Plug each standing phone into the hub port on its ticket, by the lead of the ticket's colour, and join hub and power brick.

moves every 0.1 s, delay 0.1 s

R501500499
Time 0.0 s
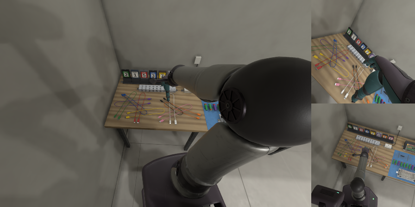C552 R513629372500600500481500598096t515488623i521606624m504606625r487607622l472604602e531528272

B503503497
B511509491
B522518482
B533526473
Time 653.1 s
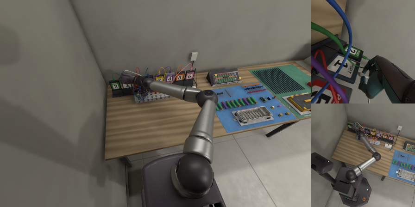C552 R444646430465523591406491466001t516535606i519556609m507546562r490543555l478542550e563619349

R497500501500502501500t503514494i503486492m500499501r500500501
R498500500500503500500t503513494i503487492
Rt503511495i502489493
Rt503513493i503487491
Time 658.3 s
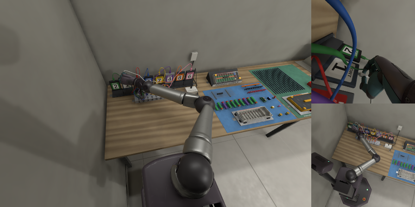C552 R442648427463518591408482466000t514536605i519556608m507545563r490543555l478542550e563633347

R504499501503499501500t506516492i504483489m500501499
Rt505512495i503487492m500501498r500501499l500500499
Rt504510496i502488493m500500499l499500500
R500499499
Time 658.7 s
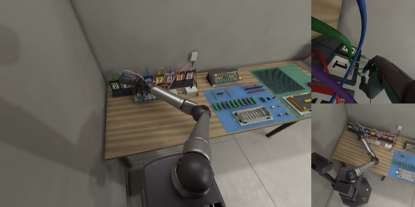C552 R443647428462514591408482464000t515535606i518556609m507546561r490544555l478542550e562647343

Rm500500501l501500501
Rr500499501
hold
hold
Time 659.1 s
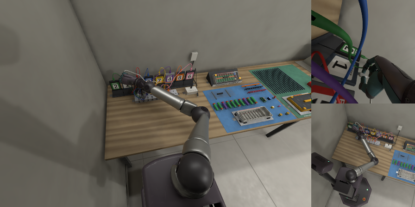C552 R443647428461514591408482464001t516535606i520556609m507546562r490543556l478542550e562647343

R500500499
R500501499
R500502499
R500502499
Rt503513494i501487492
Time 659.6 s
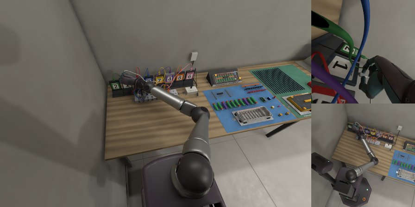C552 R443648428461514591408482464000t515535606i520556609m507546562r490543556l478542551e562648343

Rt504515493i501485490
Rt504517491i502483488
Rt505519490i504481487
Rt505521488i504480485
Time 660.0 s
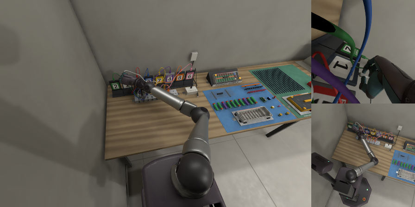C552 R443648428461514591408482464000t515536605i519556609m507546562r490543556l478542551e561648342

Rt506522486i504478483
hold
hold
R500501499t506522487
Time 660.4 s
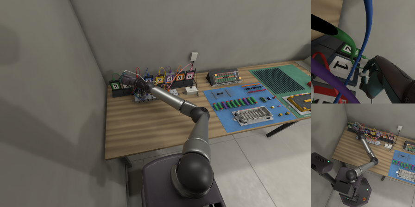C552 R443648428461514591408482464000t514536605i519556609m507546562r490543556l478542551e561648342

R500502499e500498501
R500503499e500498501
Re500498501
R501503500
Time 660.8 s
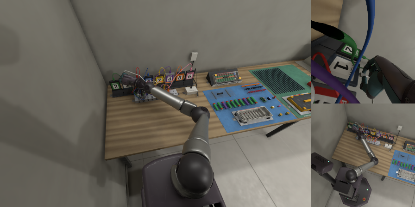C552 R443648428461514591408482464000t513537605i519556609m507546562r490543556l478542551e562647343

R501502500
hold
hold
hold
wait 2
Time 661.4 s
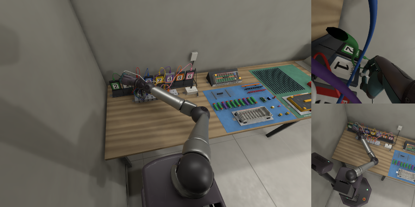C552 R443647430462514592408482465000t513537605i519556609m507546562r490543556l478542551e561646343

hold
hold
Re501495502
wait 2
R501502499499500501500e501496501
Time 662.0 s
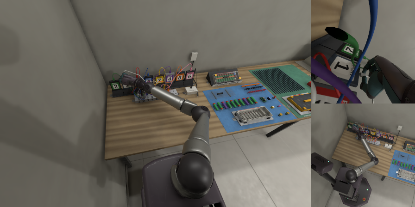C552 R443647430462514592408482465000t513537605i519556609m507546562r490543556l478542551e561645344

R502503499e501500499
R502504499499500501500e500504498
R502506500499500501500
R502507500499500501500
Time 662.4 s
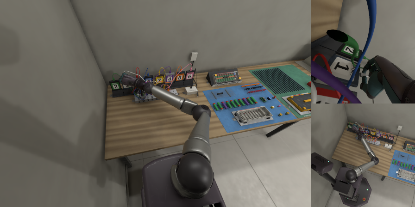C552 R443649428461515591409481464000t513537605i519556609m507546562r490543556l478542551e562645344

hold
R502506500
hold
hold
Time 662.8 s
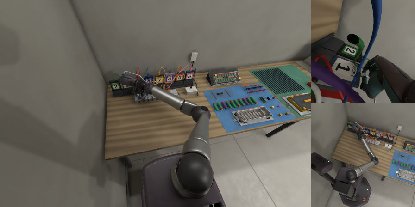C552 R443650428461515591409480464000t512537604i519556609m507546562r490543556l478542551e562646343

hold
R502503500t508518489i504480485m500499501r500500501l500499501
R502501500t507508497i502491492m500499505r500499502l501498504
R502500500t505496502i499505498m500499507r500499505l501498506
R501499500499500500500t504490502i498510499m500498509r500498505l501498506
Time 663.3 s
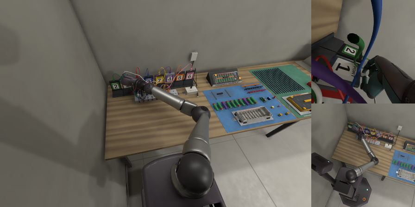C552 R443650428461515591409480464000t513537604i519557609m507545564r490543557l478541552e562646343

R500498499498500500500t504489503i498509500m499499508l500499502
R500495497496500499500t503491501r500500502l500500502
R501495495491500498500m500501502r500500502l500500502
R502494494487500497500t501497500i500499500r500500502
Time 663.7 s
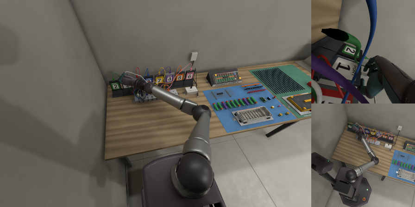C552 R443650428461517590409479465014t518526607i517567608m506543574r490541562l478539557e563644343

R503493491482500497500t500499500i500499500r500500502
R505491486478500496500t499502500r500500502
R509489480477500495500t499503500
R513488475476501495500r500499501
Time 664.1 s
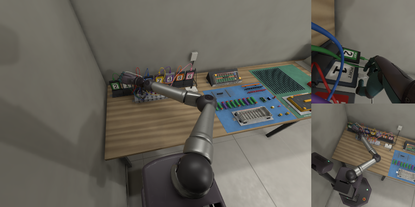C552 R443649425461533586408476468016t518525607i517566608m506544575r490541565l478539559e565624347

R515488471479501495500r500499501
R516489470481501496500
R514491473486500497500
R512494479490500498500l500500501
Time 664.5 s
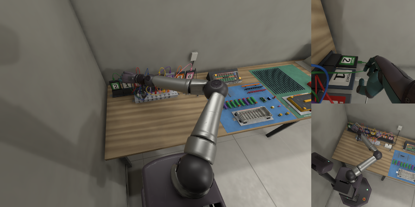C552 R447646417464554576407474474013t518527607i517566608m506544575r490540566l478539559e566599345

R508496486494500498500
R504498493497500499500
hold
hold
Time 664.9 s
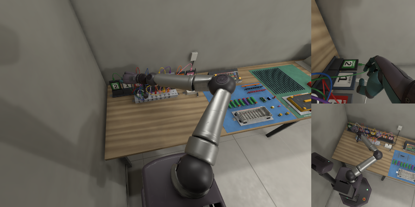C552 R450645412465561571406474477013t518527607i517566608m506544575r490540566l478539560e568591343

hold
hold
hold
hold
R500498499
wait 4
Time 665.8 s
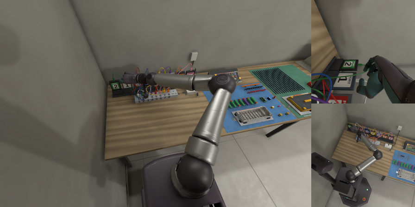C552 R450644412465562571406474477013t518527607i517566608m506544575r490540566l478539560e568590342

R504499494500501499500
R509497488499502498500
R518495478498503495500
R527492470497505493500
R538491461496506491500
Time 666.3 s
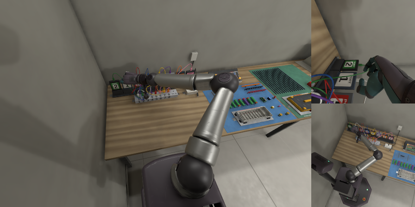C552 R453644409468563571405475479013t518527607i517566608m506544575r490540566l478539560e568586340

R548491458495507491500
R556493459495507491500
R563495465495506492500
R568498472495504494500
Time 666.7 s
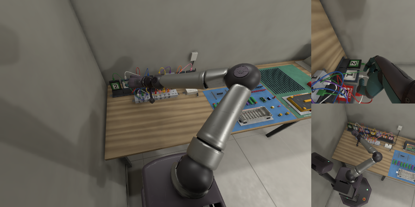C552 R466641397478569570402483486013t518527607i517566608m506544575r490540566l478539560e572568328

R571501480496502495500
R574504487496500496500
R575506493496498497500e551522458
R576508498496497498500e549530460
